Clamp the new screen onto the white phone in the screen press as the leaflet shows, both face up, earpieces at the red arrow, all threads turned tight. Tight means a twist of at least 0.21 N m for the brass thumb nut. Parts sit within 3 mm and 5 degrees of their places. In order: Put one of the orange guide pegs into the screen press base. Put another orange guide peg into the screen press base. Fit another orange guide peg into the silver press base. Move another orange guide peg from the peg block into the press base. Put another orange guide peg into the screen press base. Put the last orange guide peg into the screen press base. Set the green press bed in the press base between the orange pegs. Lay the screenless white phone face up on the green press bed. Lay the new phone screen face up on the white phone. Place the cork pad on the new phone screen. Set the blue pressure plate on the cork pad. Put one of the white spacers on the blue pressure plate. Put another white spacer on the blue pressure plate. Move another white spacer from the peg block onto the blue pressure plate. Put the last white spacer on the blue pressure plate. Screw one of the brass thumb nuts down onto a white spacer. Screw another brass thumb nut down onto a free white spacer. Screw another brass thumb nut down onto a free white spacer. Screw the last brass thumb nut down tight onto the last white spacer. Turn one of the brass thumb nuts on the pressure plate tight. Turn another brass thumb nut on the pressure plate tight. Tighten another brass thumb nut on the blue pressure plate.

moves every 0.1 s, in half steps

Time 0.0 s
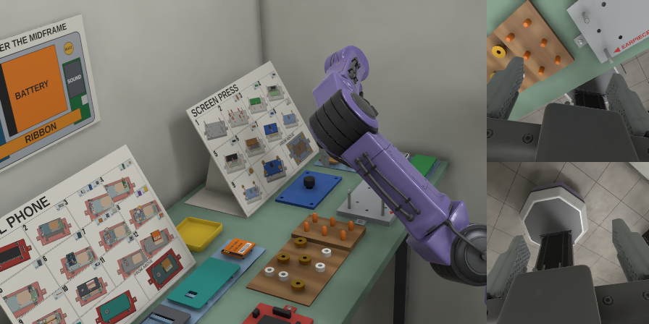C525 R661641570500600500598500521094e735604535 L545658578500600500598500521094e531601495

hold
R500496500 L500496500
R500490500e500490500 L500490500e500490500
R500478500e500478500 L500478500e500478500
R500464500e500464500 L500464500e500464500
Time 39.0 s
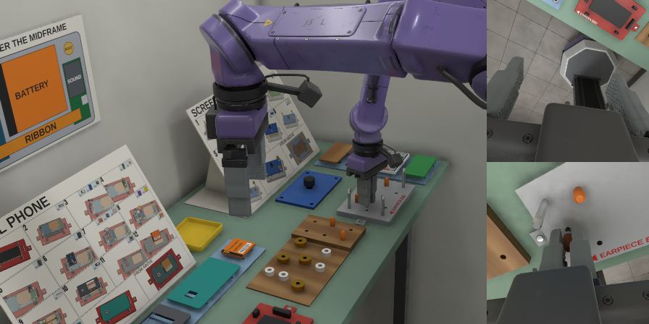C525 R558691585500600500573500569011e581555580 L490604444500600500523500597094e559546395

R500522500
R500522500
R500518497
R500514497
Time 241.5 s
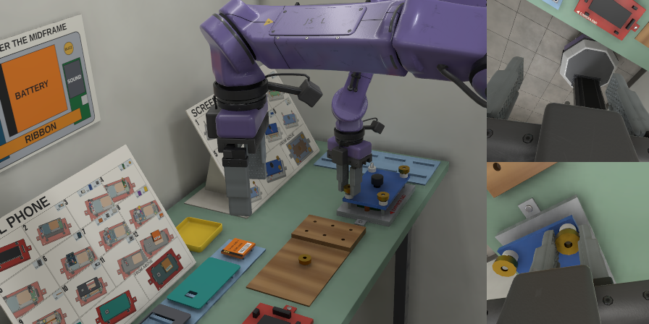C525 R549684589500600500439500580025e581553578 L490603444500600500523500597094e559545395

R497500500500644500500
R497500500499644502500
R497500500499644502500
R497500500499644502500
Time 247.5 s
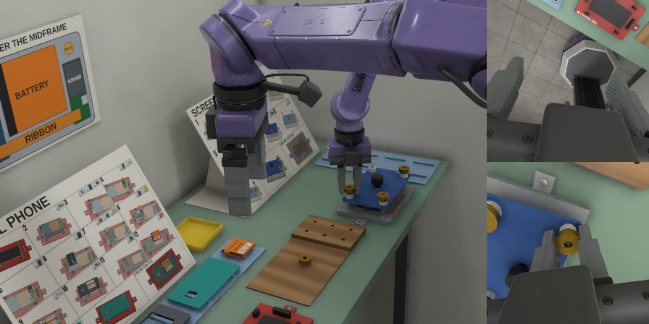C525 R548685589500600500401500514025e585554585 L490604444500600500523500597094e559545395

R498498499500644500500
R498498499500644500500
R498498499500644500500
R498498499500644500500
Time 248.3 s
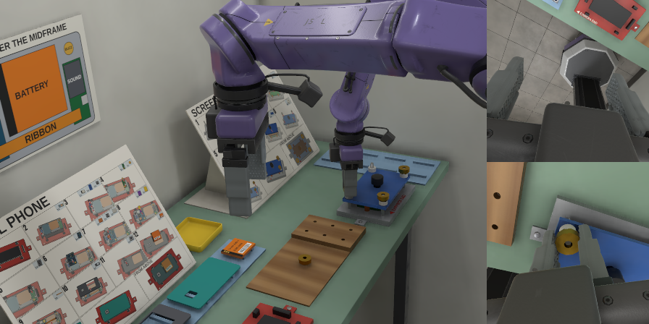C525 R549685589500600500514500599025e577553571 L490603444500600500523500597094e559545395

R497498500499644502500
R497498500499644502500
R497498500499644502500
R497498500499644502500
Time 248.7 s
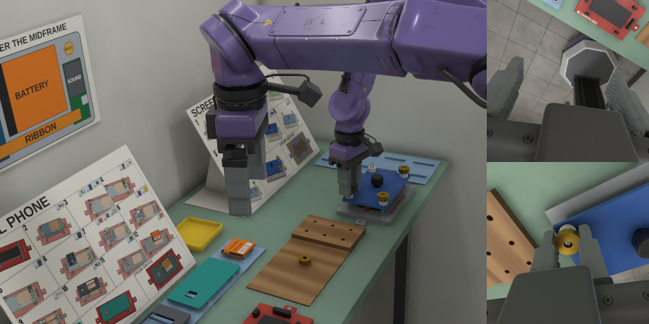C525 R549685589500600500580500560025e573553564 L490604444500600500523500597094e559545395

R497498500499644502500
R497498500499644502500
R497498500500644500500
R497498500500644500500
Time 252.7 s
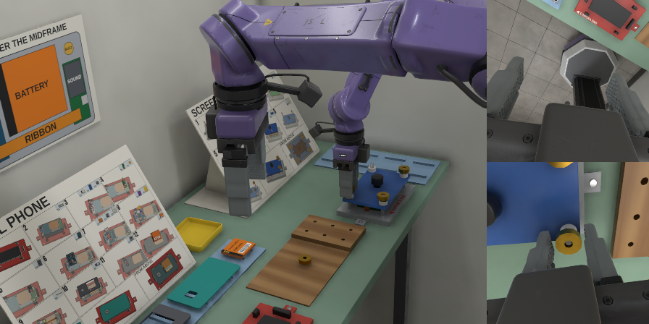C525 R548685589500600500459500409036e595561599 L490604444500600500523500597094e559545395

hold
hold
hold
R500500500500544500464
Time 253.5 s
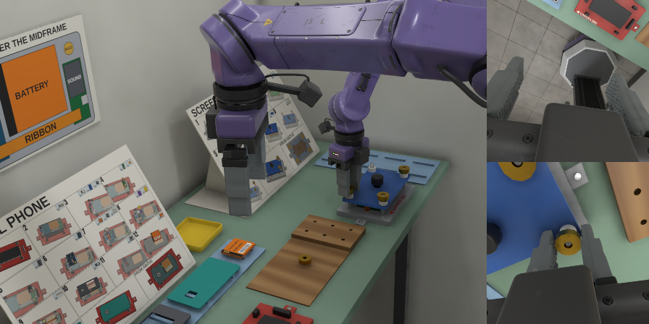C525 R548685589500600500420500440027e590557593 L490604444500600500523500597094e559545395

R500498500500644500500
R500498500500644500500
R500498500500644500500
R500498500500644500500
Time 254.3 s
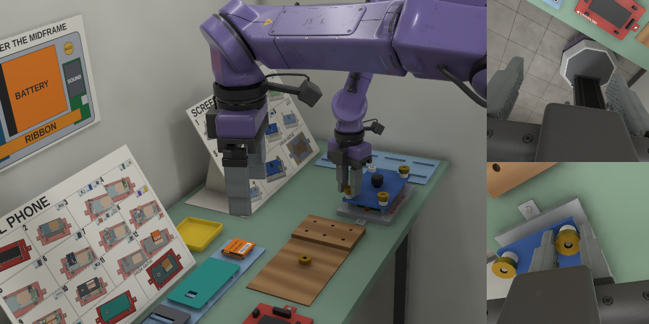C525 R548685589500600499440500580027e580553578 L490603444500600500523500597094e559545395

R497498500500644500500
R497498500500644500500
R497498500500644500500
R497498500500644500500
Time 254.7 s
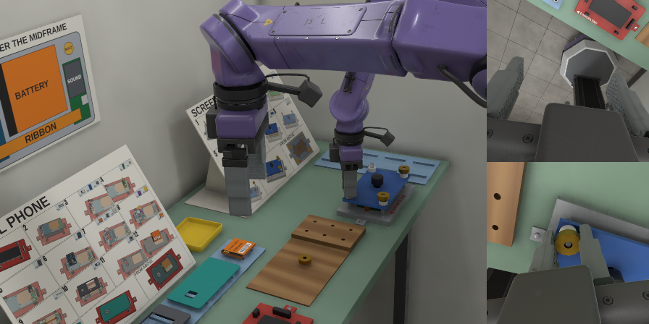C525 R549685589500600500514500599027e577553571 L490603444500600500523500597094e559545395

R497498500500644500500
R497498500500644500500
R497498500500644500500
R497498500500644500500
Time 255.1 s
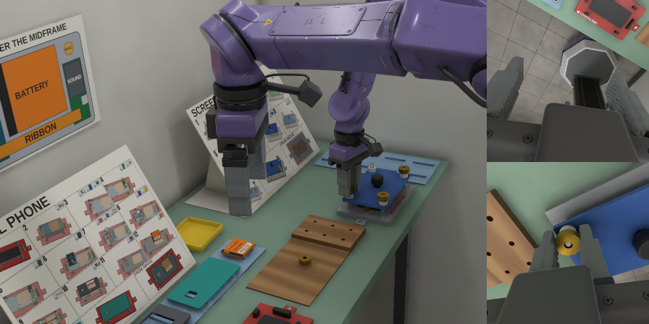C525 R548685589500600499580500560027e573553565 L490603444500600500523500597094e559545395

R497498500500644500500e478510447
R497498500502644501500
R497498500502644501500
R497498500500644500500
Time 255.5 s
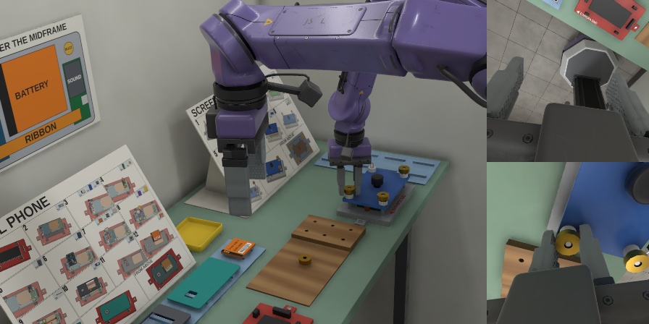C525 R548685589500600500599500486027e570555557 L490603444500600500523500597094e559545395

R497498500500644500500
R497498500500644500500
R497498500500638500500
R497498500500602500500
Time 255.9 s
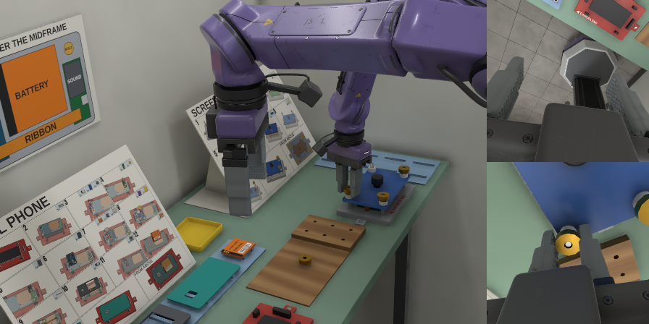C525 R548685589500600500561500421027e567558550 L490603444500600500523500597094e559545395

hold
hold
hold
hold
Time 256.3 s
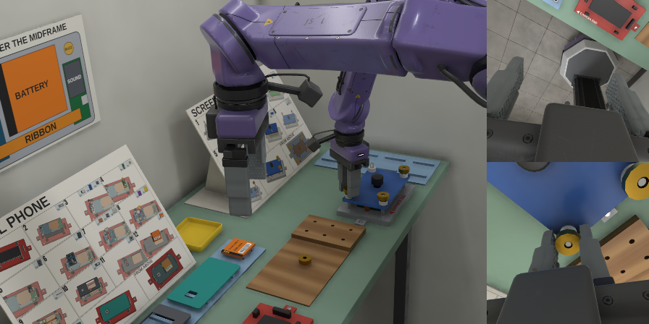C525 R548685589500600500539500408027e567559549 L490603444500600500523500597094e559545395

hold
R500500500500500500500
hold
hold
hold
R500500500500500500500
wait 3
R500500500500500500511
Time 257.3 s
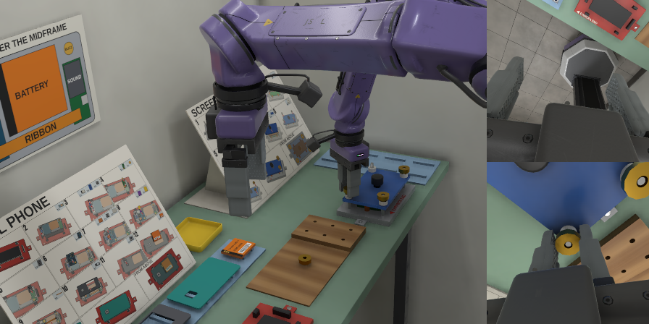C525 R548685589500600500538500407027e567559549 L490604444500600500523500597094e559545395

hold
hold
R500486500500498500500
R500466500
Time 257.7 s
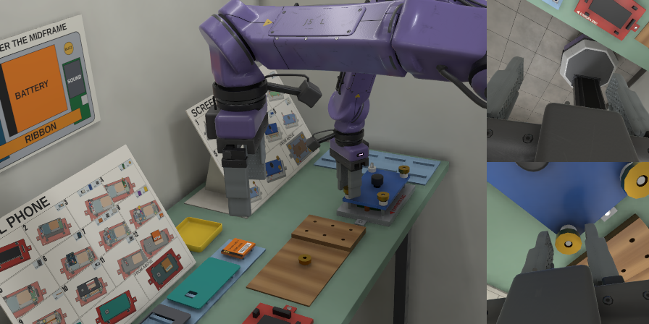C525 R548684589500600500538500408038e567558548 L490604444500600500523500597094e559545395

R495456491502484501500e525464491
R486458476502466501500e526462490
R475470458500436500500e520470488
R464482445500404500500e513480483
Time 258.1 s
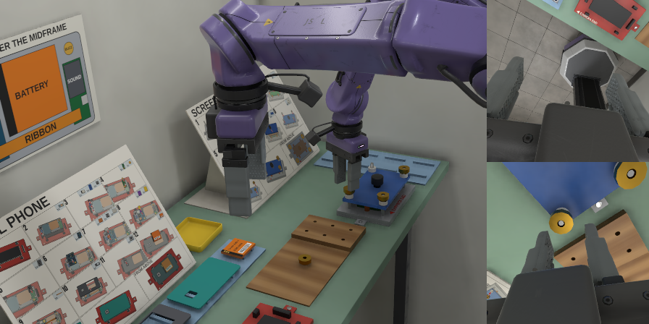C525 R546678585500600500557500418038e570553547 L490603444500600500523500597094e559545395

R457492431500382500500
R453498423500368500500e507490491
R451500419500364500500e507492501
R450500418500362500500e504494501
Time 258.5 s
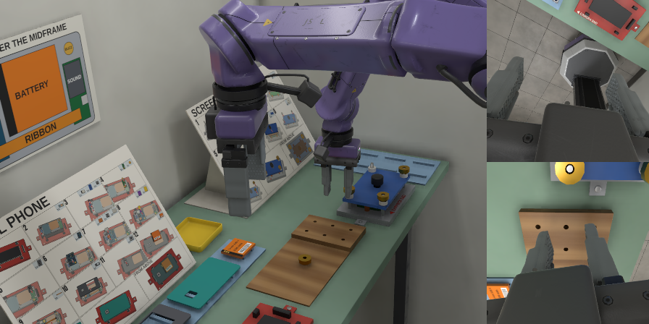C525 R539678573500600500596500474038e572551544 L490604444500600500523500597094e558545395

R450500418500364500500e501498498
R448500417500364500500
R448500417500364500500
R448500417500362500500
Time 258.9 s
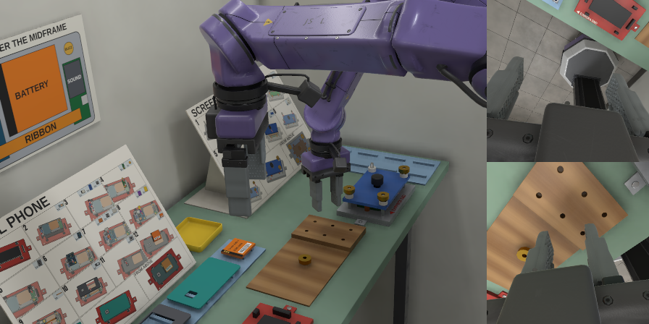C525 R531678560500600500589500546038e572551544 L490604444500600500523500597094e558545395

R450498418500362500500
R450498418500364500500
R451500419500364500500
R452500422500364500500
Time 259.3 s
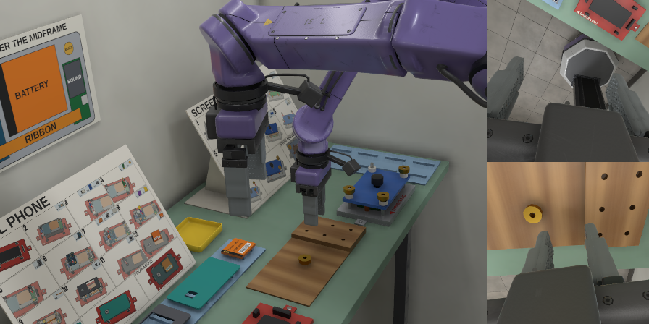C525 R523678548500600500533500594038e570553543 L490604444500600500523500597094e558545395

R457514431500378500500
R463536441500400500500
R475556458500432500500
R484568475
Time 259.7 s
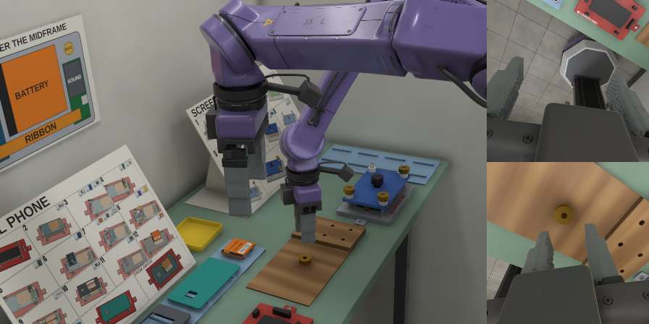C525 R517683539501600500481500598038e566559544 L490604444500600500523500597094e559545395

R493556489
R500536497
hold
hold
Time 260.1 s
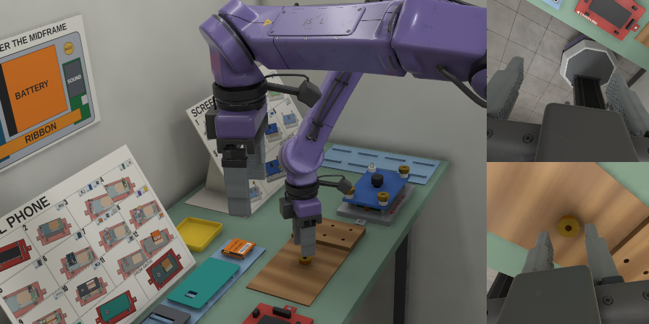C525 R516689538500600500477500597038e563565543 L490604444500600500523500597094e558545395

hold
hold
R500502500
R500512500
R500522500
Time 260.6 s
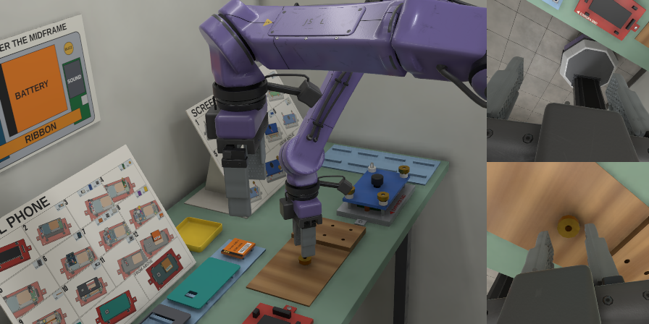C525 R516690538500600500478500597038e563565543 L490604444500600500523500597094e558545395

R499530502
R499532502
R499530502
R500528500
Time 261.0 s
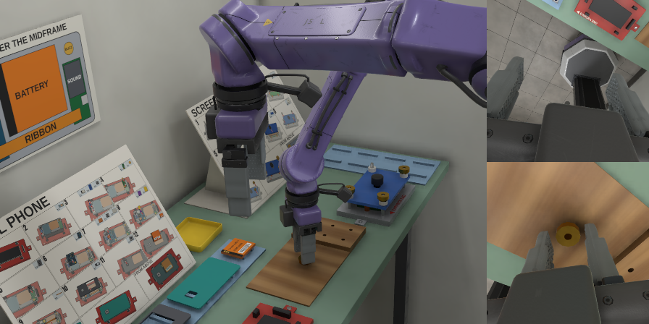C525 R516694538500600500478500597038e562569543 L490604444500600500523500597094e558545395

R500522500
R500516500
hold
hold
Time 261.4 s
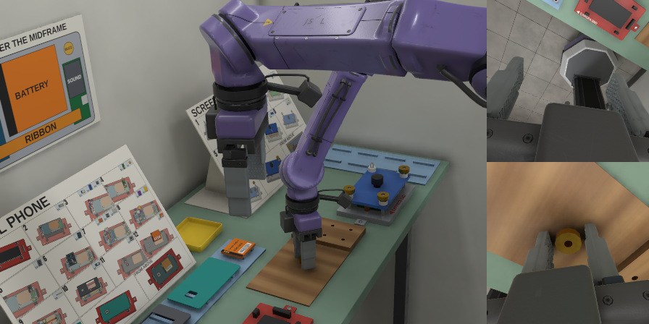C525 R516697538500600500478500597038e561571543 L490604444500600500523500597094e558545395

hold
R500500500500500500462
hold
hold
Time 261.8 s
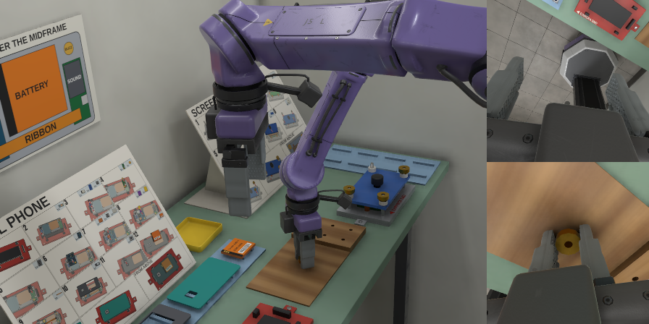C525 R516698538500600500478500597027e561571543 L490604444500600500523500597094e558545395

hold
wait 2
R500478500
R502456501
R503430502
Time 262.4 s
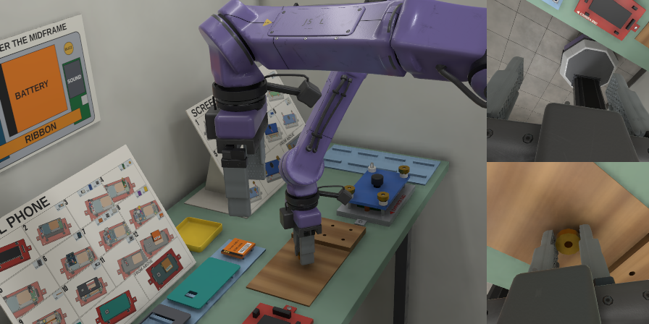C525 R516694538500600500478500597027e561569543 L490604444500600500523500597094e558545395

R508412509
R523402533
R539400561500494500500
R552418583500464500500
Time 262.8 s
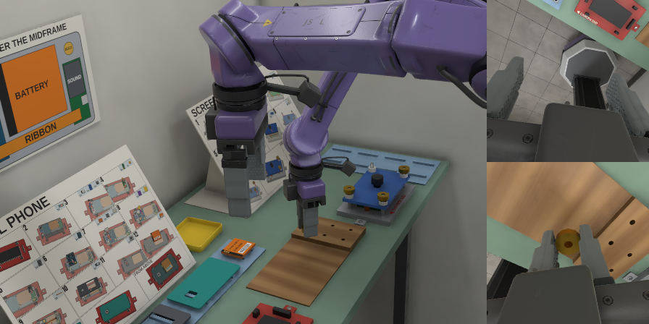C525 R520679544499600500476499597027e567557546 L490604444500600500523500597094e558545395

R561440595500430500500
R568466608501402498500
R575482619501390498500
R579492627501392498500
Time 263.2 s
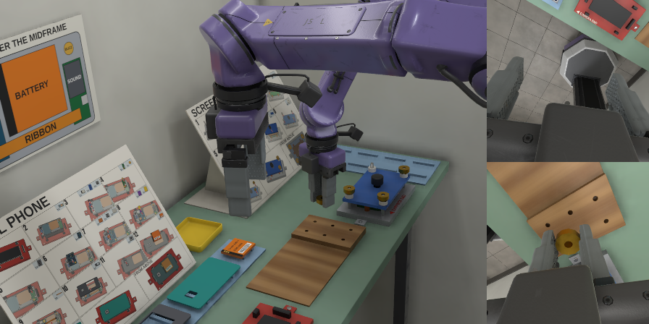C525 R530673561499600500432499574027e576549562 L490604444500600500523500597094e558545395

R582496629501398498500
R585500632501402498500
R587500633501406498500
R587500633501406498500
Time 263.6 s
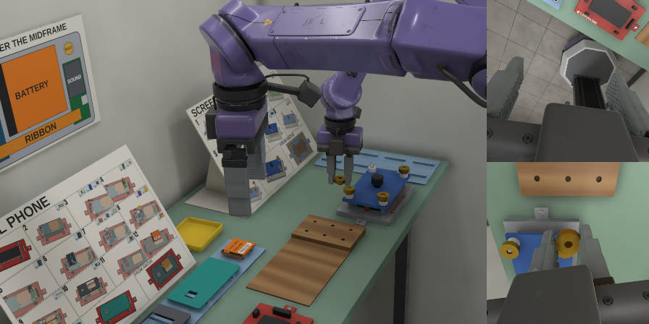C525 R543673581500600500404500529027e589548582 L490604444500600500523500597094e558545395

R587500633501406498500
R586502635503406500500
R586502635503406500500
R585502632503408500500
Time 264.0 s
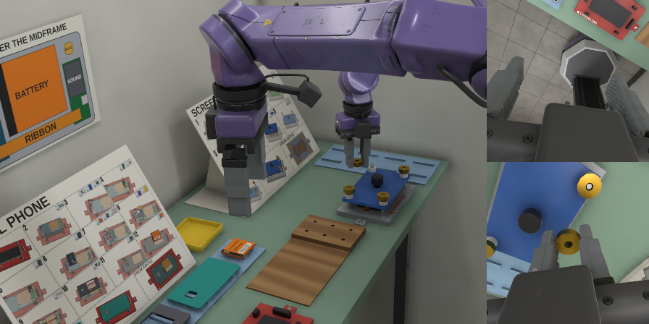C525 R556672602499600500402499478027e608552599 L490604444500600500523500597094e558545395

R582502626501410498500e619542559
R571502608501424498500e589530536
R555502586501440498500e557518518
R536500555501462498500e528506506
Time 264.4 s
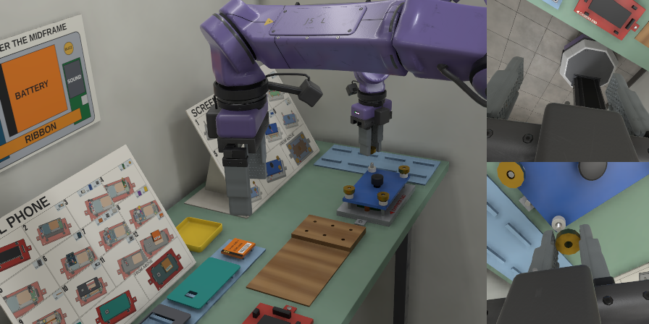C525 R567673618499600499419499442027e624557607 L490603444500600500523500597094e559545395

hold
hold
hold
hold
hold
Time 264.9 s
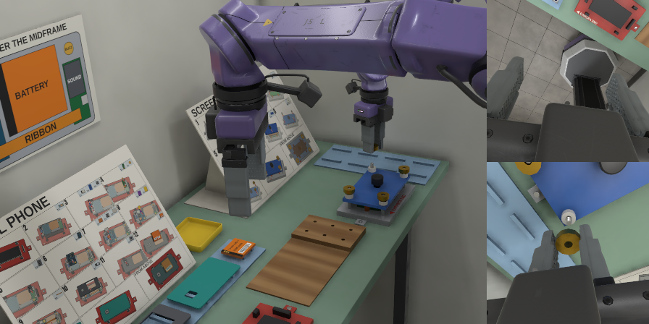C525 R569673621500600500422500437027e625557607 L490604444500600500523500597094e559545395

R500506500
R498514499e481500498
R498524499e470500497
R497532500
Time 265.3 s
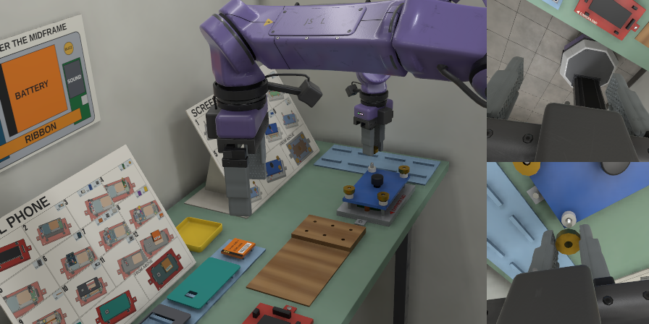C525 R569675621500600500422500437027e623557607 L490604444500600500523500597094e559545395

R498534499
R500534500
R500528500
R500520500
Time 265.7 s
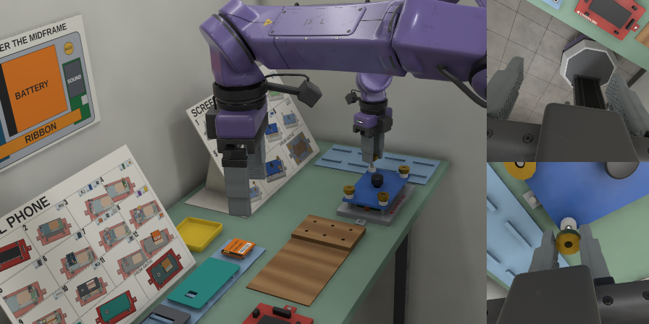C525 R568680621500600500422500437027e620560608 L490604444500600500523500597094e559545395

R500512500
R500508500
R500508500
R501508498
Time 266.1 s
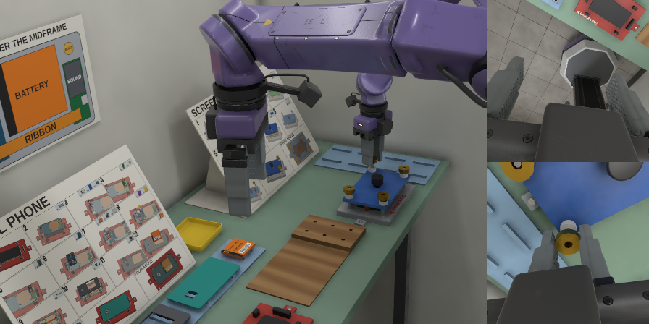C525 R568682621500600500422500437027e619561608 L490604444500600500523500597094e559545395

R501508498
R500506500
R500506500
R500506500
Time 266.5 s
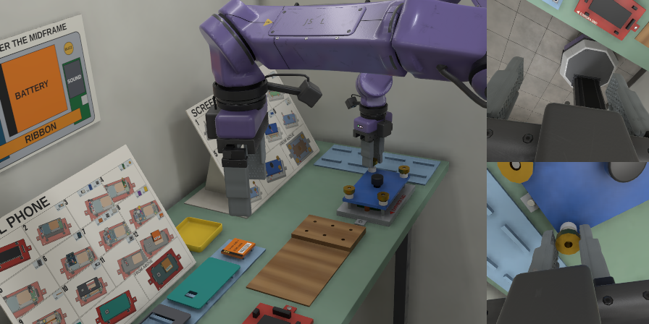C525 R568683621500600500422500437027e618561608 L490604444500600500523500597094e559545395

hold
hold
hold
R500502500500542500500
R500502500500586500500
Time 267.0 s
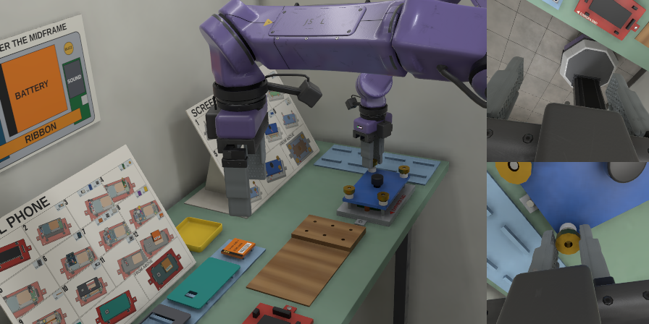C525 R568684621500600500420500440027e617561608 L490604444500600500523500597094e559545395

R500502500500622500500
R500502500500638500500
R500502500500642500500
R502502501500644500500
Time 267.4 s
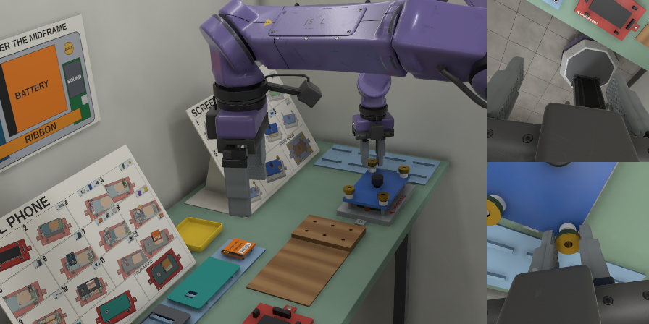C525 R568684621500600500400500505027e609557603 L490604444500600500523500597094e558545395

R502502501500644500500
R502502501500644500500
R502502501500644500500
R500502500500644500500
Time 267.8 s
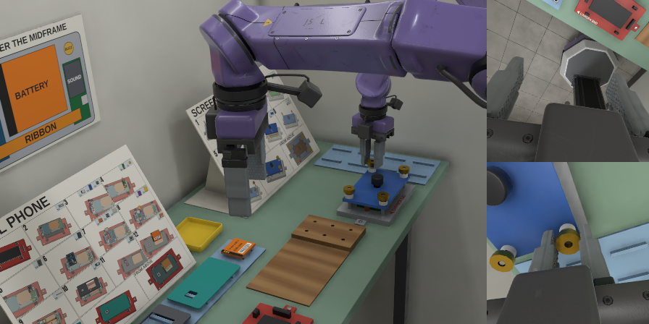C525 R568684621500600500433500574027e600554598 L490604444500600500523500597094e559545395

R500502500500644500500
R500502500500644500500
R501502498500644500500
R501502498499644502500
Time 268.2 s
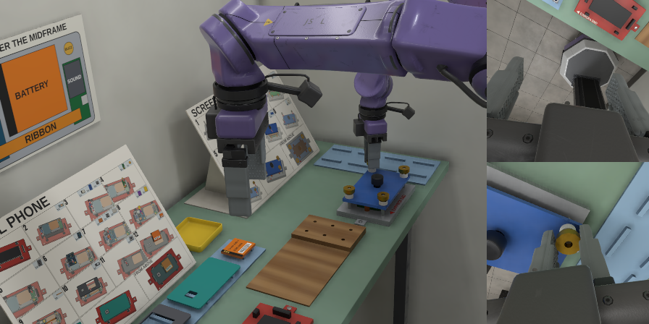C525 R568684621500600500505500600027e593554592 L490604444500600500523500597094e559545395

R501502498499644502500
R501502498499646502500
R501502498497646500500
R501502498497644500500
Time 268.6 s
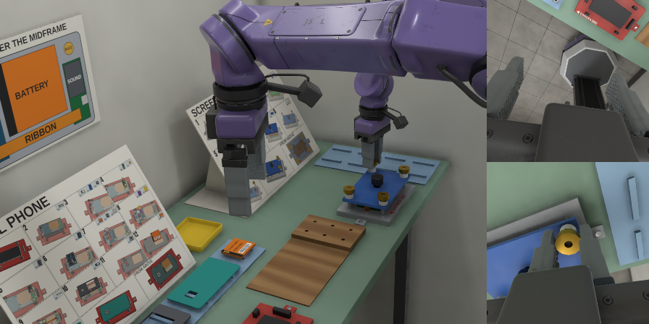C525 R568684621500600501574500567027e587554587 L490604444500600500523500597094e559545395

R501502498497644500500
R501502498499644502500
R500502497499644502500
R500502497499644502500
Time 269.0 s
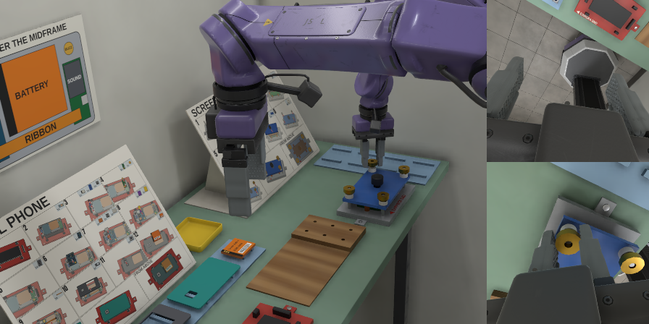C525 R568684621500600500600500495027e581555582 L490604444500600500523500597094e559545395

R500502497499644502500
R500502497499644502500
R500502497499644502500
R500502497499644502500
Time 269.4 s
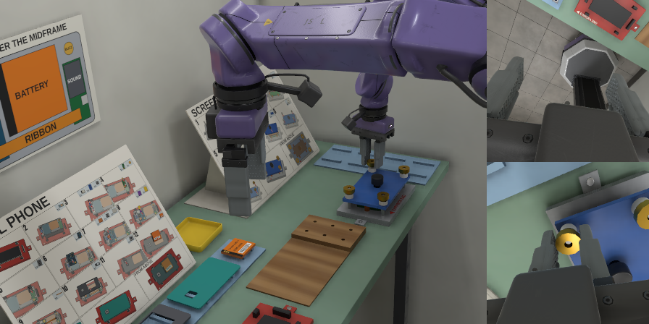C525 R568684621500600500567500426027e576557577 L490604444500600500523500597094e559545395

R500502497499644502500e467522464
R498502499499636502500
R498502499500600500500
R498502499500552500510
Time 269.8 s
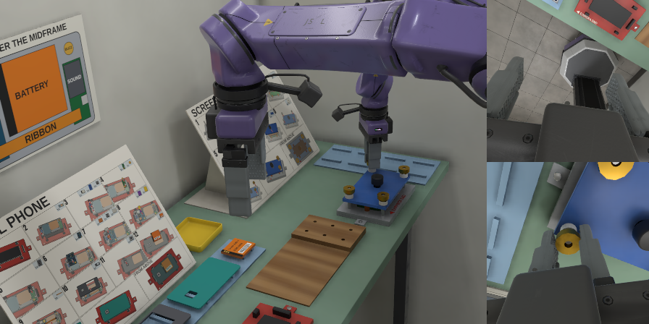C525 R569684621500600500501500400027e572560572 L490604444500600500523500597094e559545395

R498502499498482499509
R500500500500422500500
R500500500500382500500
R501500498500364500500
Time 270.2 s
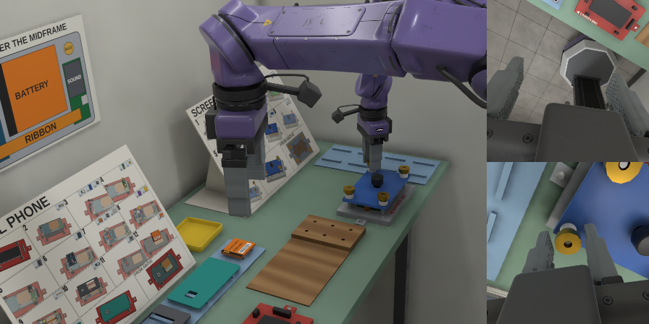C525 R568684621500600500524500403037e573560574 L490604444500600500523500597094e559545395

R500498500501358498500e526484528
R500498500501356498500
R500498500501356498500
R500500500500356500500
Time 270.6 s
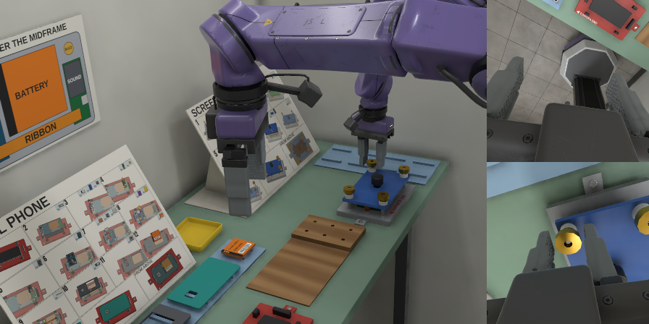C525 R568684621500600500585500448036e578557578 L490604444500600500523500597094e559545395

R500500500500356500500
R500500500500354500500
R499500502500354500500
R500500500501356498500
